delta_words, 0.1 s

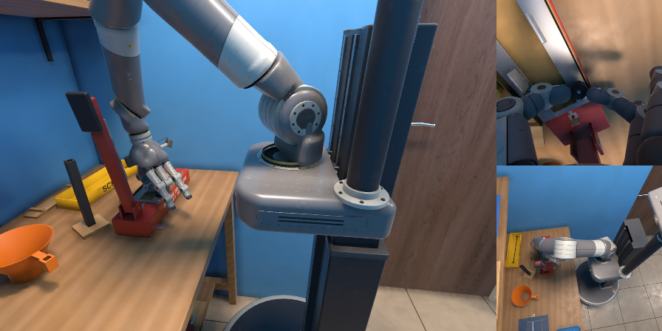R -292 431 712, 13 99 -2, 81 -12 -58, 20, tips 0 -24 158, 30 106 172, 0 20 159, -30 100 174. Base. Camera 511, 0 43 90, 100 1 0

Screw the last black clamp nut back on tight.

R up 7 near 1 tipaway 0 open 8t500495500i500502499m500505500r500504498 B500500500
